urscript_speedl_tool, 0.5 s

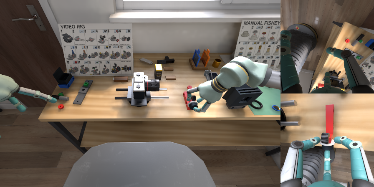R 259 494 366, -21 96 20, 83 28 -48, 43, tips 0 -30 147, 26 15 147, -25 15 147. L -404 375 247, 0 100 0, -78 0 63, 120, tips 0 6 145, 86 -49 137, -86 -49 138. Base. Head -1 49. Camera 566, 0 76 65, 100 0 0

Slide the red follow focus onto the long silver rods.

speedl(in_tool([0.000, 0.001, 0.011, 0.00, 0.00, 0.00]), a=5) # right
rq_move(203) # right
set_thumb([0.000, 0.013, -0.002]) # right
set_index([-0.014, -0.006, -0.002]) # right
set_middle([0.012, -0.008, -0.002]) # right
speedl(in_tool([0.000, 0.000, 0.000, 0.00, 0.00, 0.00]), a=5) # left
rq_move(40) # left
set_thumb([0.000, 0.000, 0.000]) # left
set_index([0.000, 0.000, 0.000]) # left
set_middle([0.000, 0.000, 0.000]) # left
set_base([0.000, 0.000, 0.000])
set_head([0.00, 0.00])
